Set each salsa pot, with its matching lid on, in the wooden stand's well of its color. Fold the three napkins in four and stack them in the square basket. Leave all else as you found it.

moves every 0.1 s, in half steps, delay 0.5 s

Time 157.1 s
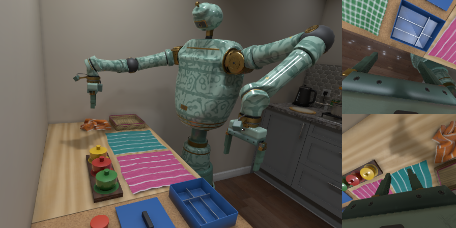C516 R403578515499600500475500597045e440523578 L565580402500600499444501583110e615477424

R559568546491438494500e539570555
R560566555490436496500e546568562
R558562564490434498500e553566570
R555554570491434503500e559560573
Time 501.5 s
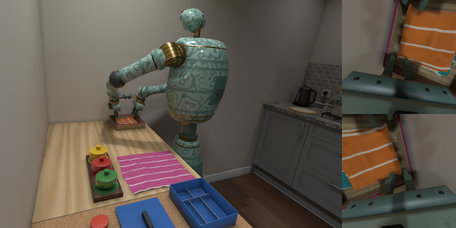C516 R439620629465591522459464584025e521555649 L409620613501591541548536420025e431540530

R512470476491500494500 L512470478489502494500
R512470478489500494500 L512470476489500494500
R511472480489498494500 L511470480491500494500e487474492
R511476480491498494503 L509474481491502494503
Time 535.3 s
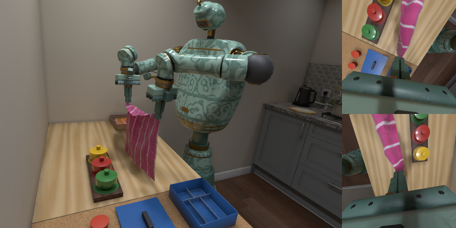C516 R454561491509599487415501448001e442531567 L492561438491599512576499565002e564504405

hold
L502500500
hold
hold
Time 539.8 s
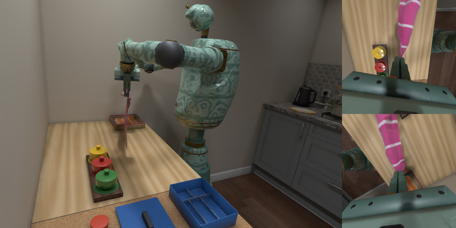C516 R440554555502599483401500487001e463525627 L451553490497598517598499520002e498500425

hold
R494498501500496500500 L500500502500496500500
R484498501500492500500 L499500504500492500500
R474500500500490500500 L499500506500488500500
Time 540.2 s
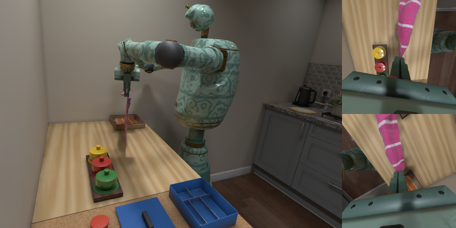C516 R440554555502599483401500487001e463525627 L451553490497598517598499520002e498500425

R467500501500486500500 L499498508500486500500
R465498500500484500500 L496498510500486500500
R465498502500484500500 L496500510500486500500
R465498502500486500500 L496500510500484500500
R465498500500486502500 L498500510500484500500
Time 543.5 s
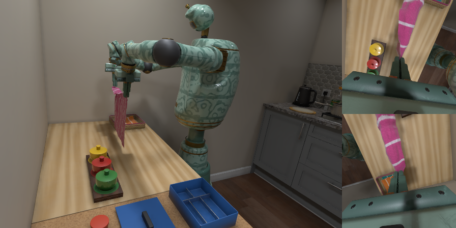C516 R422556555507599485407501464001e461526616 L449556495493598516586498551002e495499427

R528526515502508498500 L528526513500492498500
R528526513502508498500 L528526513500494498500
R528526513502506500500e517524519 L528526513498494498500
R528526513502504500500 L528526515
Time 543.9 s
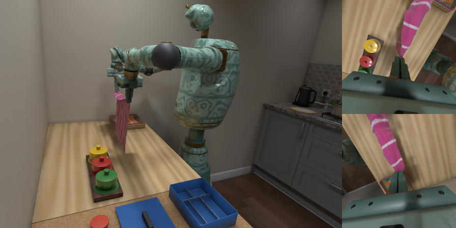C516 R425563557508599486403504476001e463530620 L453563496492599515579497561002e495502427

R526526514 L528526515498498498500
R528526515502502500500 L528526513498498498500
R528526513502504500500 L528526513498498498500
R528526513 L528524513498498500500
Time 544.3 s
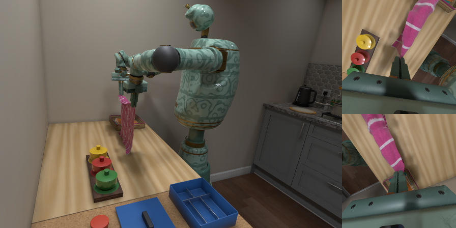C516 R431569560507599487402504482001e466534625 L459569499493599514575496566002e495505428

R528526513502502500500 L528526513498496500500
R528526515504502501500 L528526513
R526526514504502501500 L528526515498498498500
R528528513502504500500 L528526515498498498500
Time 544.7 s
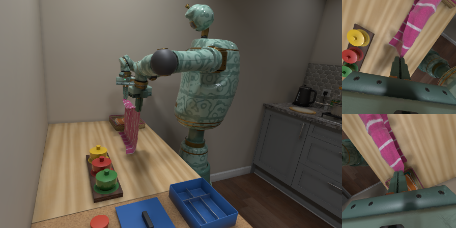C516 R437575563506599488401504484001e470539629 L465575502494599512574496568002e493508429

R528526513502504500500e522522514 L528526513498498500500
R528526515 L528526513498498500500
R528526515502502500500 L530526513498498498500
R526526512502504500500 L528524515498496498500
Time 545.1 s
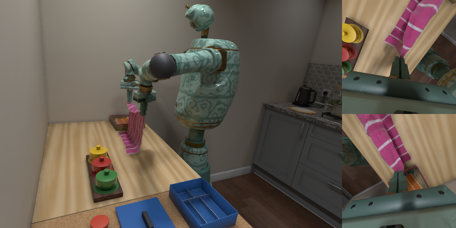C516 R443580565505599489401504486001e474542633 L471581505494599511572497569002e492511431

R526526512504504501500 L528526513
R528526513 L528526513498498500500
R528526513502502500500 L528526513498498500500
R528526513502502500500 L528526513498498498500
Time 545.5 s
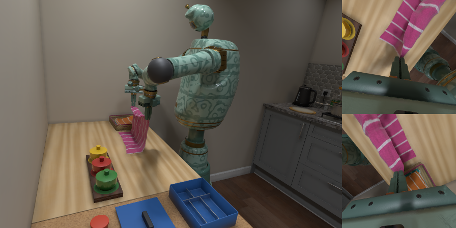C516 R449587568505599491401503488001e479547637 L477587508495599509571497571002e491515434

R526526514502502500500 L526524512498498498500
R522522512502502500500 L522522512498496500500
R517516509502502500500 L519516509498498500500
R513510506 L511510506
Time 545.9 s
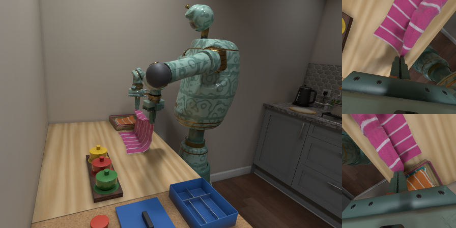C516 R455592571504600493400503491001e483549640 L483593511496600508569497572002e489520437

L506504503
R502502500
hold
hold
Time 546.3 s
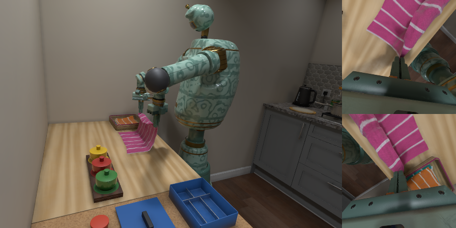C516 R460598574503600494400503492001e488552643 L488598514497600507568497574002e488525440

hold
hold
hold
hold
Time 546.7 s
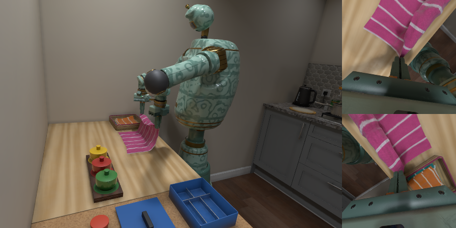C516 R462600575503600494400503493001e489552644 L490599514497600506568498574002e488526442

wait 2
R494502497 L494502497500498498500
R487506494500502498500 L487506494
R479508490503502496500e493508479 L479510490503500496500
R476510488503500496500 L474512488503500496500
R474512486503500496500 L472514485503500496500
R474514488503500496500 L474514486503500494500
R474512488501500496500 L474512488503500494500
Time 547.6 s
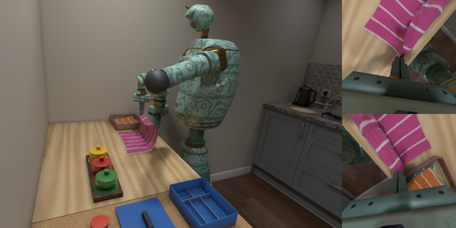C516 R461600574504600494400503493001e489553643 L489600514497600506567497574002e488526441

R474514488501500496500 L472512487503500496500
R477518490503500496500 L476518488503500496500
R481522491503500496500 L479522490503500494500
R481522491501500494500 L481524491503500494500
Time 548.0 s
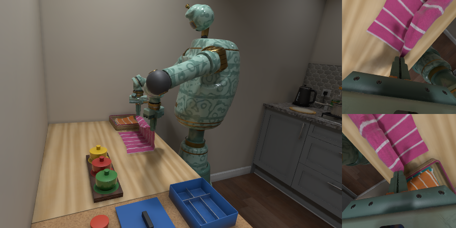C516 R456603572507600496400507493001e487554638 L483603511501600508567494574002e490526439

R479524490501500494500 L479524492503500496500
R481524493501502494500 L479524492503500496500
R481524493503502496500 L481524491505500497500
R481522491503500496500 L481524491505500495500
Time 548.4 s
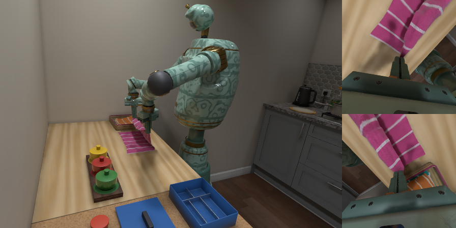C516 R450607569511599498401510493001e484555632 L477607508505599510567489574002e491527437

R481524491501500494500 L481524491503500494500
R483526493501500494500 L481526493503500496500
R487526496503500496500 L485526493503500496500
R488528496503500496500 L487528494503500496500
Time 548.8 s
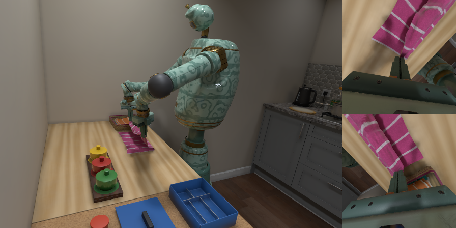C516 R446612567516599498401515494001e482556626 L473612507508599512566485573002e492529438

R490530496503500496500 L490530496503500496500
R493532495501500496500 L490532496503500496500
R492530497503500496500 L490532496503500496500
R492528497 L492530497501500496500
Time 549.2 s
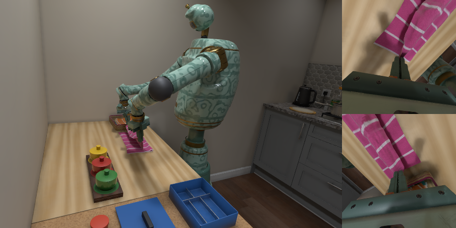C516 R442617566519598500402519494001e480556619 L469617505512598515566481573002e492532439

R492526497502498498500 L492526497501500496500
R494520497 L494520497
R496512499500500498500 L494512497
hold
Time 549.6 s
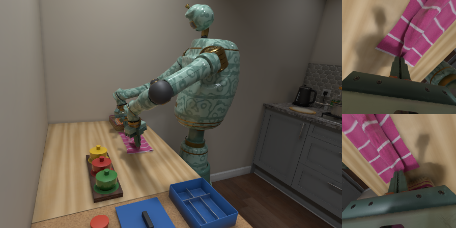C516 R440625565523597501403523494001e479556613 L466625504516597517565477572002e493536442

hold
hold
R502500500
hold
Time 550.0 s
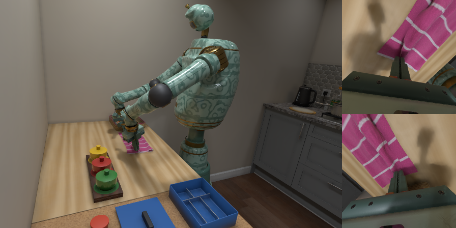C516 R438630564525597503403525494001e478556607 L465630503518597518565475572002e493539445

hold
R502490500500500502500 L502490500
R502480500 L504480503500500502500
R504472503497500504500 L506472503499500504500
R506466503497502506500 L506466503499500506500
R506462503497500506500 L508462503497500506500
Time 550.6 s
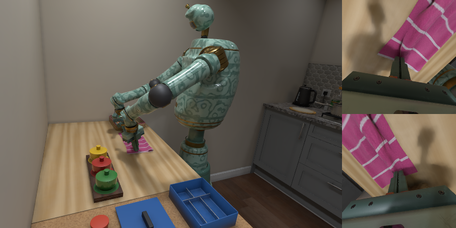C516 R438630564525597503403525494001e478556606 L464630503518597518565475572002e493539445

R506462503497500504500 L508462503497500504500
R510464504497500504500 L511464506497498504500
R513466506497500506500 L515466507497498506500
R519470509497500506500 L519470509497500506500
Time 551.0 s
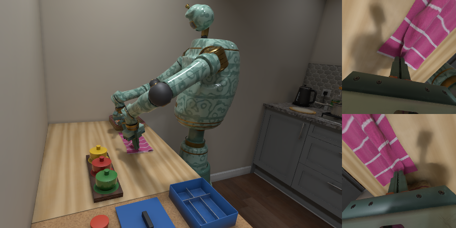C516 R438628564524597502403524494001e479556609 L465628503517597517565476572002e493537443

R523472510499502506500 L525472510497500506500
R523474510499502506500 L525472510495500505500
R523472510499500506500 L525472510495500505500
R523472510497500504500 L522472512495500503500
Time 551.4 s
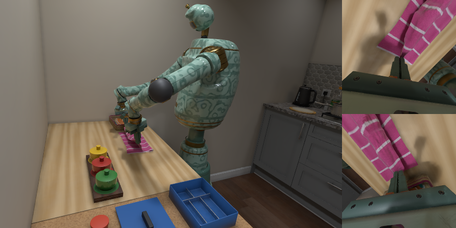C516 R440619565519598500402519493001e479556616 L467619504512598516565480573002e492533440

R524474512497500504500e513500529 L523472510497500504500
R524476512499500506500 L526476512497500506500
R527478511499500506500 L528480513497500506500
R530484513497500506500 L530484513497500504500
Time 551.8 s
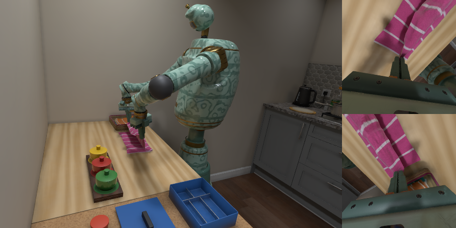C516 R444612567514599498401514494001e482556624 L471612506508599513566485574002e492530438

R532488515497500504500 L532486513497500504500
R532488515497500504500 L534488516497500506500
R532488515497500504500 L534490516497500506500
R534494516497500504500 L534492516497500504500
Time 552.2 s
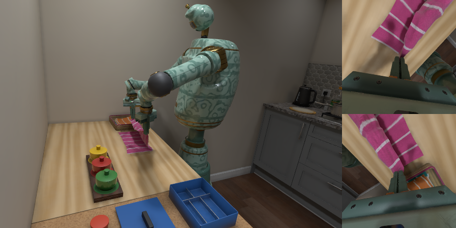C516 R449607569510599497401509493001e484555631 L476607509504599510566490574002e491527438

R532498515499500504500 L532496515498500502500
R530504513 L530504513
R526510512 L526510512
R521510510 L521510510
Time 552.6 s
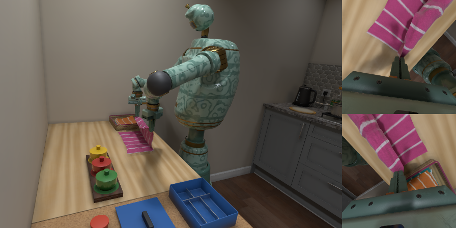C516 R456603572506600495400505493001e488555638 L483604512500600508567494574002e490527439

R513506506 L513506506
R508504503
L502500500
hold
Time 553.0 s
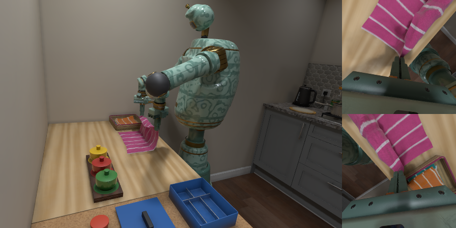C516 R463603575503600494400502493001e492554644 L490603515498600507567496574002e489529442

R500498500
hold
hold
hold
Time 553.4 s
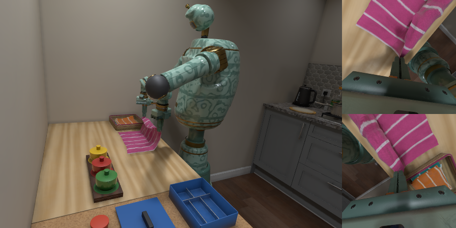C516 R466605577503600494400503493001e495555646 L493605517498600507567496574002e489531443

L500500500500500502500
R498500500 L498500498
R490502496 L491502494500500498500
R483504491500500498500 L481504491
R476504488501500496500 L476506488500502498500
R472506487503500496500e484508473 L472506487503502496500
R472506487503500496500 L470506487503500496500
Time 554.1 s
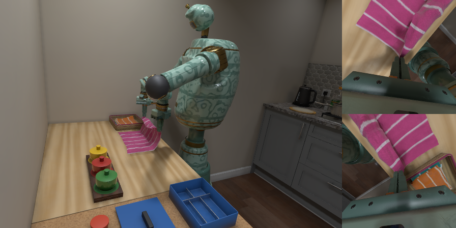C516 R466605577503600494400503493001e495555646 L493605517497600507567497574002e489531444

R472506485503500496500 L470508485501500496500
R470506487503502496500 L470508485501500496500
R472508487501502496500 L470508487503500496500
R474510488501500496500 L472510487503500496500
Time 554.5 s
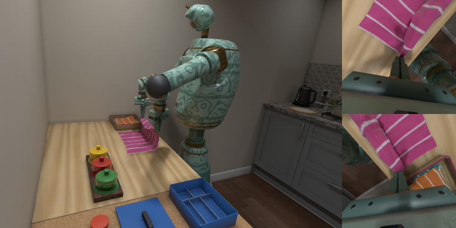C516 R463605575505600494400505493001e492555643 L490606515499600507567496574002e489530442

R476514488503500496500 L474514488503500496500
R475516490503500494500 L474518488505500497500
R475518490501500494500 L476518488505500495500
R476518488501500494500 L476518488505500495500
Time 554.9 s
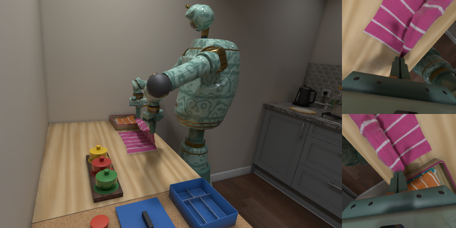C516 R456607572508600496401508494001e488556637 L483607512502600508567492574002e490529440

R475518490501500494500 L476518488503500494500
R477518490501500494500 L476520488503500496500
R479522490503500496500 L477522490505500497500
R483524491503500496500 L481526493503500494500
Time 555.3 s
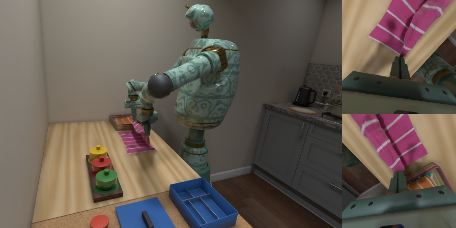C516 R450610570512599498401512494001e485556631 L477610509505599511567488573002e492529438

R485526493503500494500 L483528493503500494500
R485528493503500494500 L485528493503500496500
R485528493503500496500 L485528493503500496500
R487528494503500496500 L485528493503500496500
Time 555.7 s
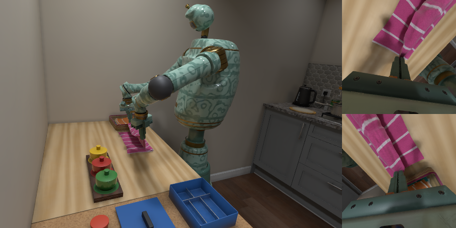C516 R445615567518598498402518494001e482556624 L471615506509599514566484573002e492531439

R489528494503500496500 L489528494503500496500
R490528496 L490528496501500496500
R494524497 L494524497
R498518498500500498500 L496518497
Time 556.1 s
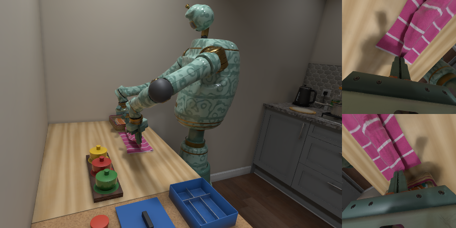C516 R441621566522598501403522494001e480556616 L467621505513598516566479572002e492534441

R498510500 L498510498500500500500
L500504500
R500500500
hold
